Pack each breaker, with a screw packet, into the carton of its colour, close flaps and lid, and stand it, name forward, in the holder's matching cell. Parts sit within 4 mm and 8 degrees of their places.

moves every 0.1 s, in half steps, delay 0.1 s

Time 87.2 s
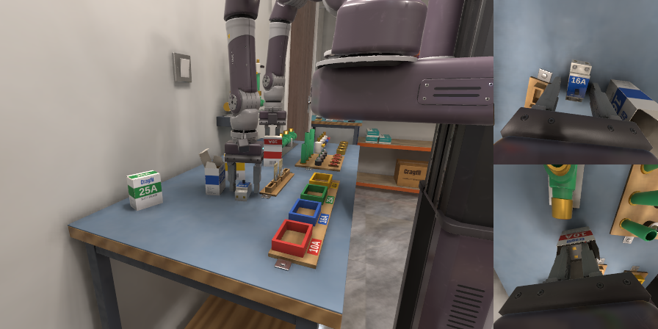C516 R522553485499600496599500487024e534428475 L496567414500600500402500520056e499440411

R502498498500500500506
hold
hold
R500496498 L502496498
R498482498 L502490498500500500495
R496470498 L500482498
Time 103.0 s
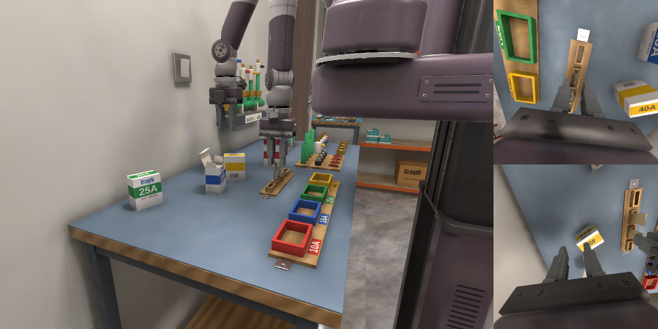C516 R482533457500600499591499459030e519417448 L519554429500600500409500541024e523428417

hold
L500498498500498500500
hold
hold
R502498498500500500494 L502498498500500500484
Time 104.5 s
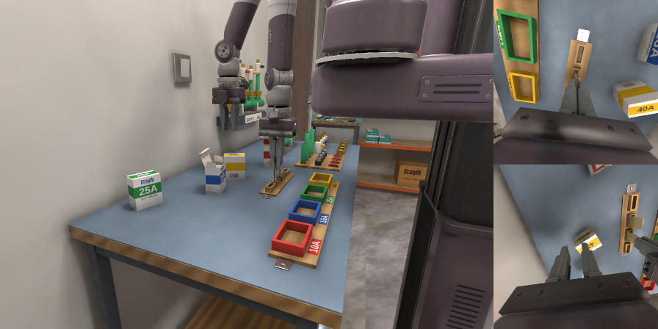C516 R487533461500600499591499459024e522415452 L519552429500600501409500541007e523425415

R593498573502500502500 L490456497500484500500
R599500574 L474456498500466500500
R598500558 L451438493502438500500
R592502533 L431420490504414498500
R573508482 L421420489504402496500
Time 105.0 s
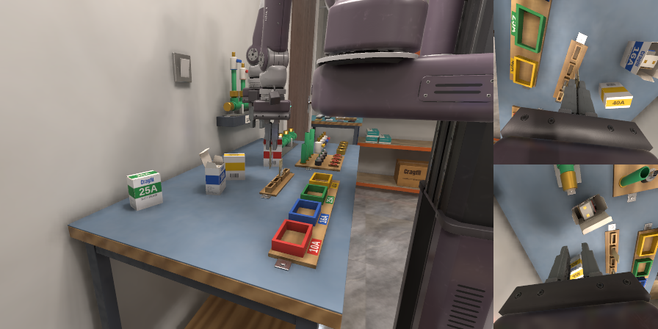C516 R510533478499600499591501459024e533411463 L513539429500600502401500515007e520415408

R552514435 L417430487504396496500
R532518400 L415454487504394496500
R521522381 L415478489504394494500
R515522381e479518415 L417494491502396494500e473504490
R514520391e485518415 L423498491502404494500
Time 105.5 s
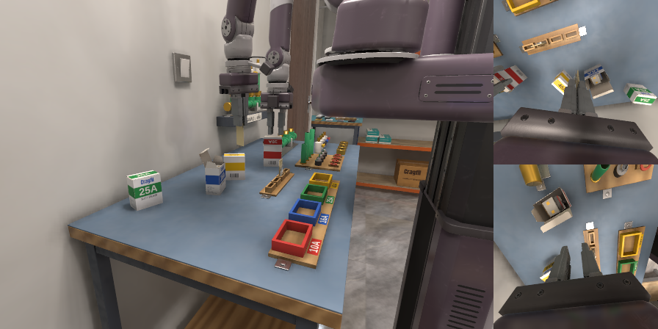C516 R523538457499600500591501459024e530413450 L489524426502600507439507421007e507407393

R509512417500500500500 L444498493504428496500
R507508445 L464498496502454498500
R506506474 L484500497500478500500
L496500500500492500500
hold
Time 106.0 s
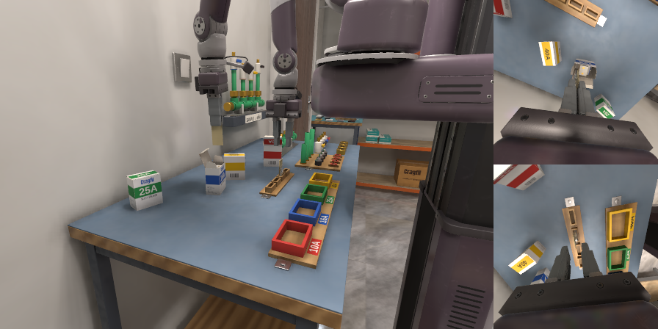C516 R524542440500600501591501459024e528415439 L477524425502600509484509402007e502409391

hold
hold
R502498498
R502506498 L502498498
R502522498
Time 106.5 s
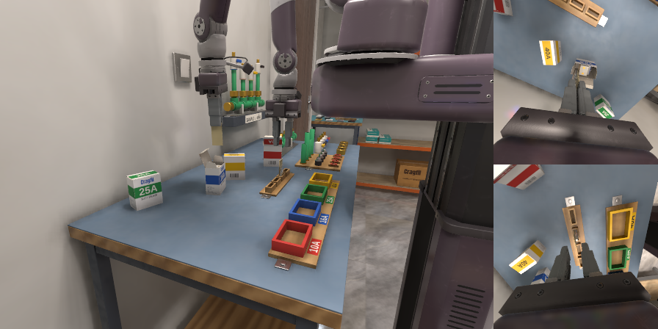C516 R524542441500600500591501459024e528415439 L477524425502600509484509402007e502409391

R500538498
R500550496
R502548496
R502532498
R504516500
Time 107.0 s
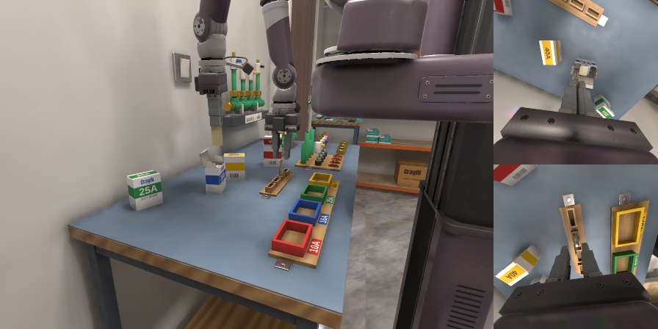C516 R524552440500600500591500459024e521425440 L477524425502600509484509402007e502409391

hold
hold
hold
R500498498
R500498498500500500483
hold
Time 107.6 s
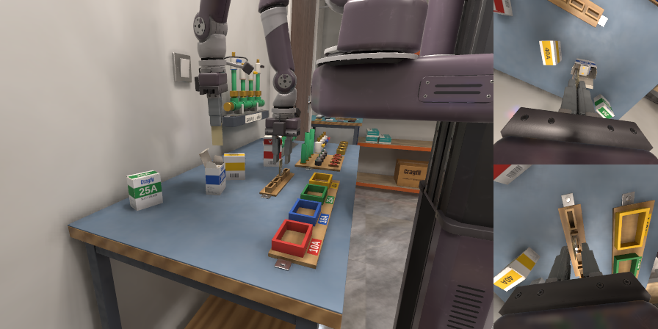C516 R524554440500600500591500459024e520428440 L477524425502600509484509402007e502409391

hold
hold
R502494498
R502488498
R502476500500500500497
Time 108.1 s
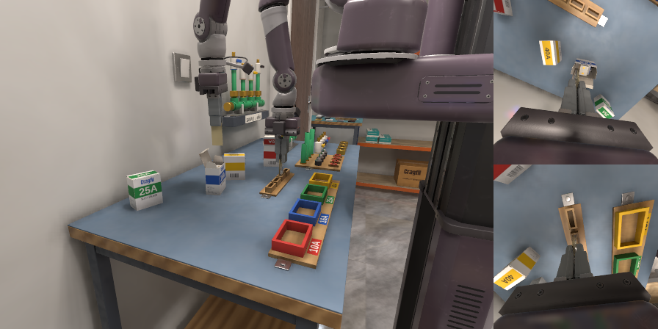C516 R524554440500600500591500459007e520427440 L477524425502600509484509402007e502409391

R502460500
R500456504500508500500
R499464510500520500500
R495460522500542500508
R494444536500568502500e530448530 Le500500500
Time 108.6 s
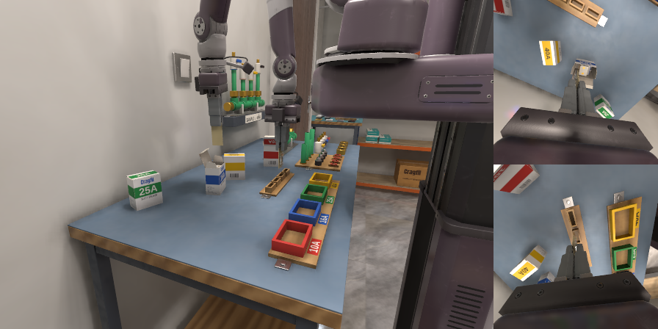C516 R524544442499600500586500449006e526418441 L477524425502600509484509402007e502409391

R493430549500586502500e538436534 Le500500500
R493424553500596502500
R493428553498600504500
R495440552498602504500
R493458555498602502500
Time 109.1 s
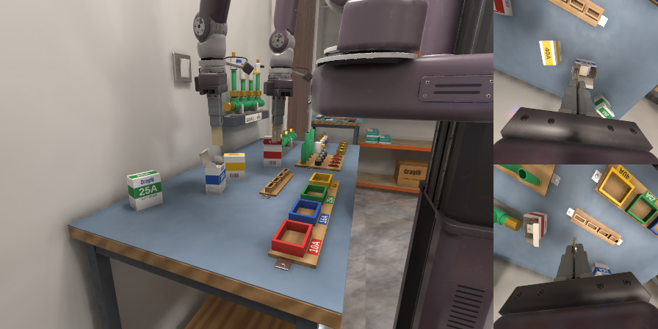C516 R522525456496600500519501402006e539402448 L477524425502600509484509402007e502409391

R491476557496602502500
R491488557496602502500
R491496555496602502500
R491502555496602504500
R493504555496602504500
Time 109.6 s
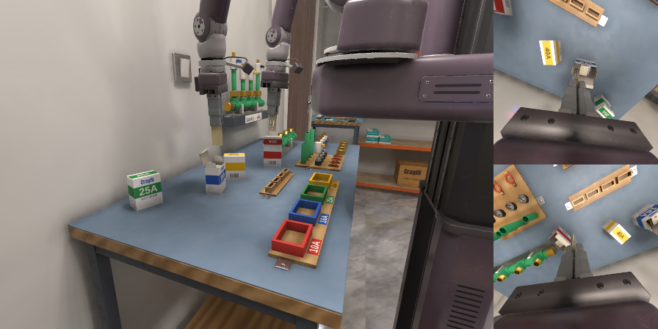C516 R520521471494600500430496429006e545399455 L477524425502600509484509402007e502409391

R493508553496598504500
R493512549494592504500
R494514540496576502500
R496510528498554502500
R497504514498530502500
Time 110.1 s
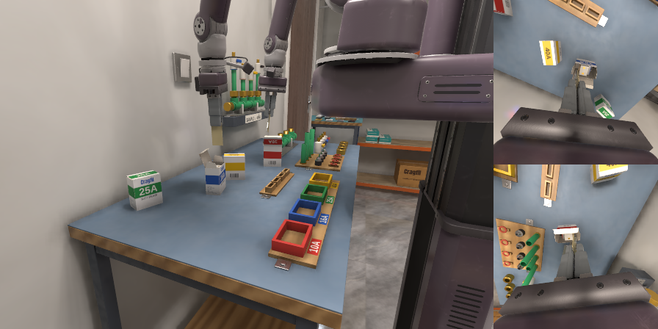C516 R518524485491600501401491507006e543403465 L477524425502600509484509402007e502409391

R500500504500512502500
hold
R502498496
hold
hold
R502510498 L500512500
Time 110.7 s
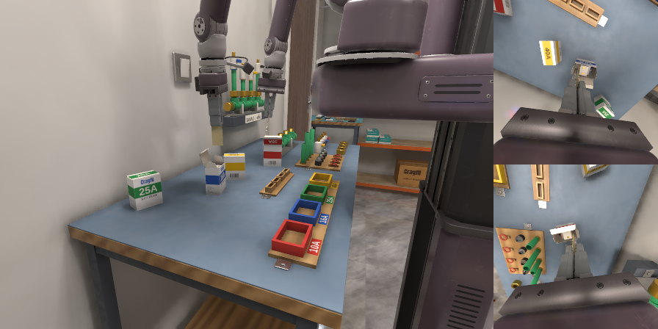C516 R518525486490600502401490513006e543404466 L477524425502600509484509402007e502409391

R504524500500498500500 L498528500502500500500
R504534500 L498538500
R502538498 L498540500
R502532496500500500500 L500532498
R502520496 L502520498
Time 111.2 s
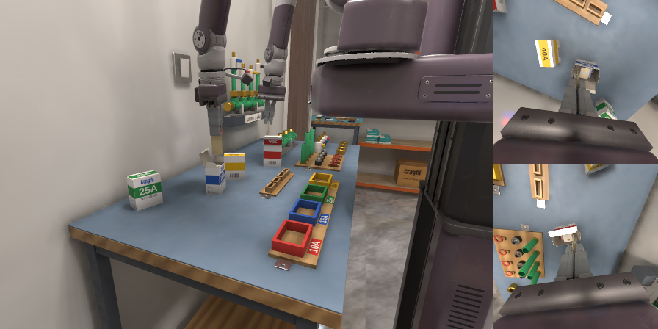C516 R518532486491600501401491512006e540409470 L477532426502600510484510402007e499414394

R502508496 L502510496
hold
R502498498
hold
R500500498
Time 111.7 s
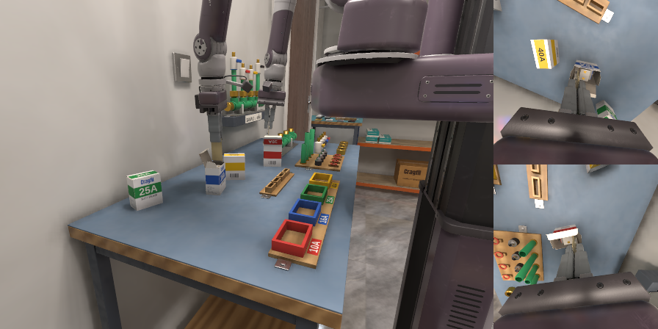C516 R518535486491600501401491512006e539411470 L477535426502599510484510402007e498416396

R500504498 L502502500
R500508498 L502508500
R500514498 L502516498
R500522498 L500522498
R498534498 L500534500
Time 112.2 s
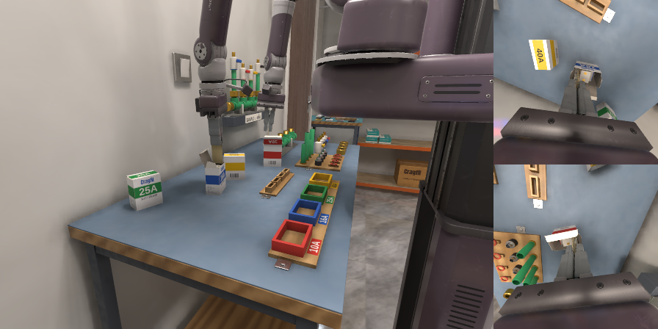C516 R518539486491600501401491512006e537415472 L477539426502600510484510402007e496419397

R498546498 L502546500
R500546498 L502546500
R502536498 L502536498
R502518498 L502518498
L502504498
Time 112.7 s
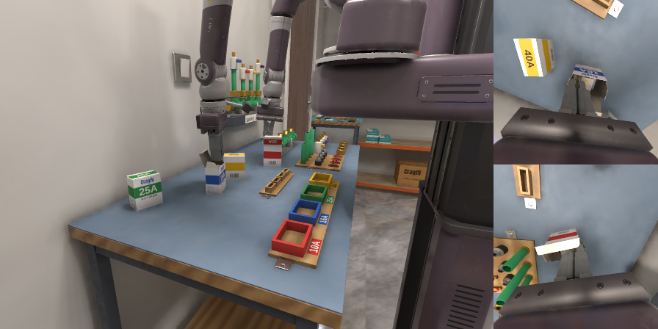C516 R517549486491600501401491512006e536424473 L477549427502600510484510402007e494427401

hold
hold
hold
hold
R502498498500500500510 L500498498500500500510
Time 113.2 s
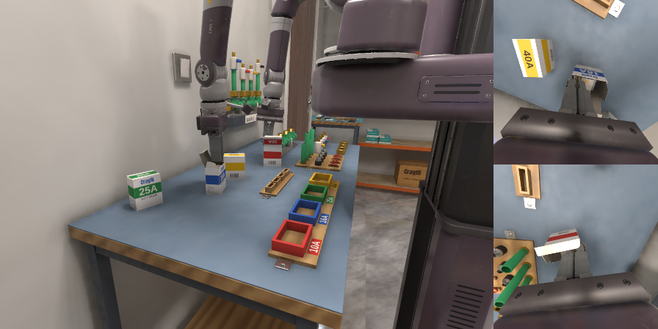C516 R517549487491600501401491512006e536425473 L477549427502599510484510402007e493427401

R502498496500500500505 L502498498500500500505
hold
hold
hold
hold
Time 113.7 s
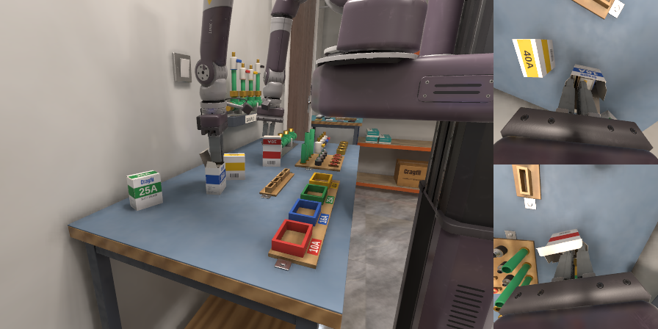C516 R517549486491600501401491512011e536425473 L477549427502600510484510402012e493427401

Re508504494 Le500502502
hold
R504488498e512496491 L500488494
R506472498e517480489 L500474492
R516470497500500494500 L501472482492502500500
